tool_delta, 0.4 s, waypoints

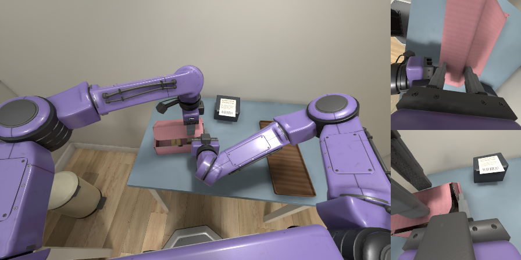R 26 530 387, -8 36 93, 100 7 5, 16. L -20 472 373, -1 100 5, -14 -5 99, 44. Base. Head -8 53. Camera 634, 0 80 60, 100 0 0

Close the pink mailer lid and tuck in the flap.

R493524466494487516499 L501500501500500500499 B500500500
